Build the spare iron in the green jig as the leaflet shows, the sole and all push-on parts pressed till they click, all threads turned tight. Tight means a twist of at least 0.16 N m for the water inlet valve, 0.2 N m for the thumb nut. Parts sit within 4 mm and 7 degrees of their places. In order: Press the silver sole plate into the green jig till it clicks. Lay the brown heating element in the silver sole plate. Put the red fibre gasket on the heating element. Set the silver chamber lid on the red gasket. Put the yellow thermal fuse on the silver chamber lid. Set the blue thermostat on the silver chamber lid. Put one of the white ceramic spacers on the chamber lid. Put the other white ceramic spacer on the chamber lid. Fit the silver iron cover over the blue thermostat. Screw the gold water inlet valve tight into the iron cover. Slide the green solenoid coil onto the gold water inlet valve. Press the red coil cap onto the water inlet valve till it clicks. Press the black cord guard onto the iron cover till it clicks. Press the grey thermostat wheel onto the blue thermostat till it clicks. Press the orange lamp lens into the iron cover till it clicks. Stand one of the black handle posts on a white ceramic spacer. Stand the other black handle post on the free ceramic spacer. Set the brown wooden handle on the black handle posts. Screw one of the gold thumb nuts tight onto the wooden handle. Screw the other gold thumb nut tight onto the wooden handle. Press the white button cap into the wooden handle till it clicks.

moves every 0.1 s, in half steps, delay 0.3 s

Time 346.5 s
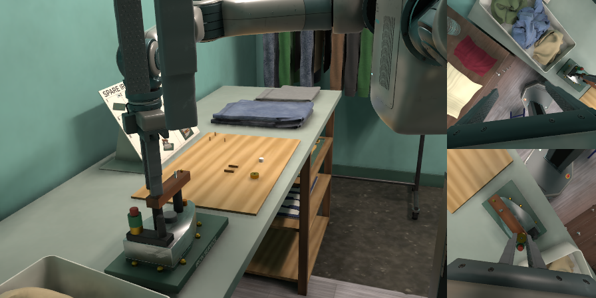C521 R461599455500600500520500402024e489521535 L484526349500600500459500591128e545492301

R502498499500646500500
R503498497500644500500
R503498497500644500500
R501498496498646499500
R501498496498646499500
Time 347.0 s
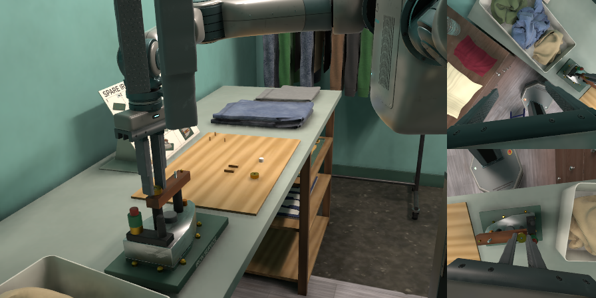C521 R461599455500600500425500434024e489522535 L484526349500600500459500591128e545492301

R501498496498646501500
R499498496498646501500
R499498496498646501500
R499498496498646501500e499502496
R497498495499646502500
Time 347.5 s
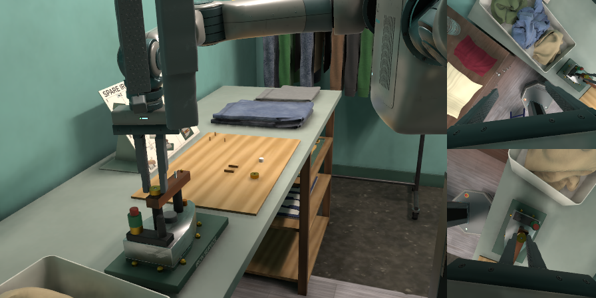C521 R461599455500600501405500531024e489523535 L484526349500600500459500591128e546492301

R497498497499646502500
R497498497499646502500
R497498497499646502500
R496498499499646502500
R496498499499646502500
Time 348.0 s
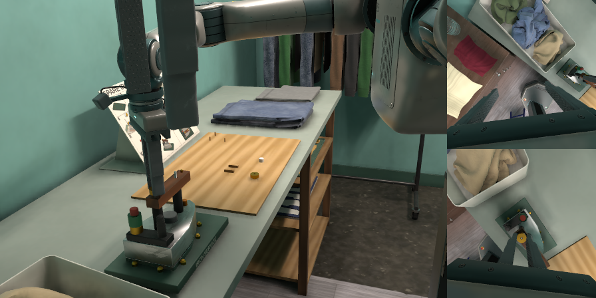C521 R462599455501600501479500598025e489524535 L484526349500600500459500591128e546492301

R496498499499646502500
R496498501499646502500
R498498501501646502500
R498498501501638502500
R498498501501600502500
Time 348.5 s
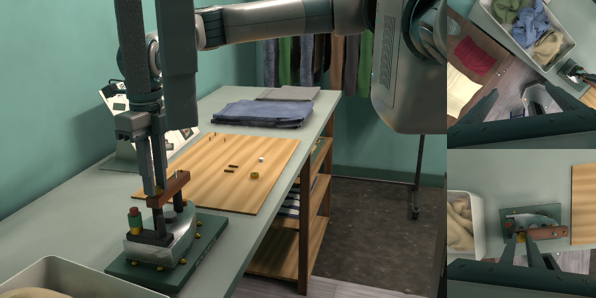C521 R462599455501600500574500567024e489526535 L484526349500600500459500591128e545492301

hold
R499498502500520500500
hold
hold
hold
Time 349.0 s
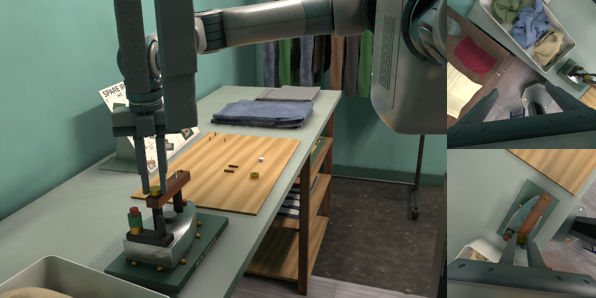C521 R461599454500600500600500500024e490528535 L484526349500600500459500591128e545492301

R499498502500500500510
R499496502499494502500
R501496502500454500500
R503496503500408500500
R503498503500374500500
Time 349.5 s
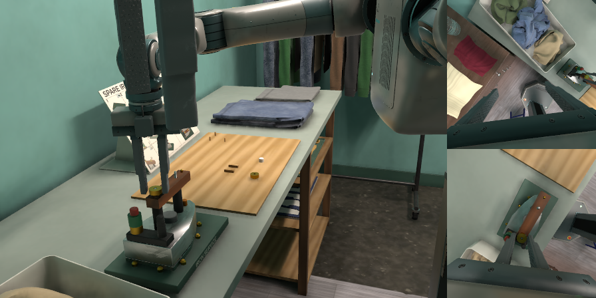C521 R461599455500600500600500498034e490528535 L484526349500600500459500591128e545492301

R502498501499360502500
R502498501499356502500
R502498501500354500500
R503498503500354500500
R503498503500354500500
